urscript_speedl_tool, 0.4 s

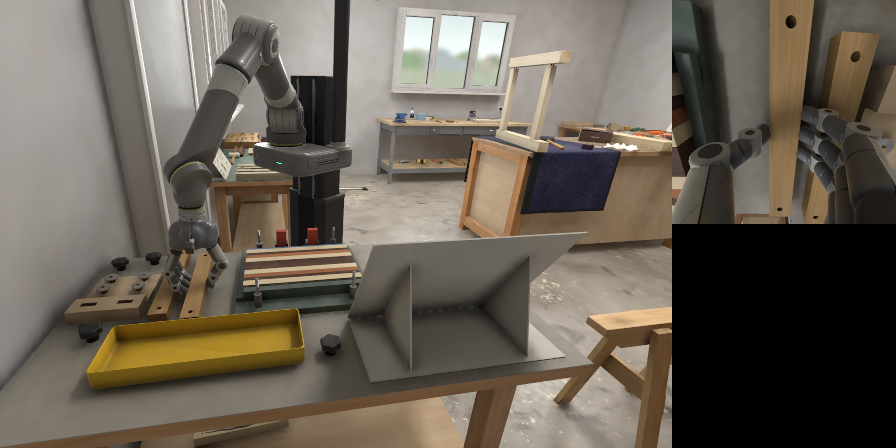R -341 479 773, -4 100 -1, -98 -4 -22, 34, tips 0 -29 175, 30 28 178, 0 28 178, -30 28 178. Base. Camera 1353, 1 37 93, 100 -3 0

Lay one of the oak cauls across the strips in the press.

speedl(in_tool([0.001, 0.002, -0.070, 0.00, 0.00, 0.00]), a=5)
rq_move(223)
set_thumb([0.000, 0.009, -0.006])
set_index([0.000, -0.006, -0.002])
set_middle([0.000, -0.006, -0.002])
set_ring([0.000, -0.006, -0.002])
set_base([0.000, 0.000, 0.000])
